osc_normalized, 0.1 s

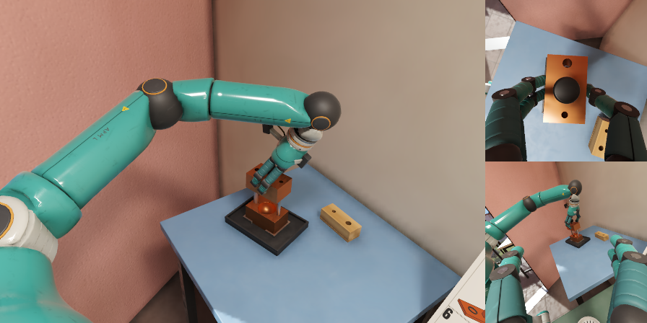R 392 -168 273, 35 93 -9, 90 -36 -26, 126, tips 0 -75 146, 12 74 147, -12 74 147. L 589 282 149, -11 43 -89, 97 25 0, 50, tips 0 33 145, 12 -34 146, -12 -34 146. Base. Camera 161 -228 656, 47 68 -57, 82 -57 0

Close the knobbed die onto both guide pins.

[0.000, 0.000, 0.000, 0.000, 0.000, 0.000, -1.00, 0.000, 0.000, 0.000, 0.000, 0.000, 0.000, 0.000, 0.000, 0.000, -0.005, 0.003, -0.059, 0.000, 0.000, 0.000, 0.44, 0.000, 0.000, 0.000, 0.000, 0.000, 0.000, 0.000, 0.000, 0.000, 0.000, 0.000, 0.000]
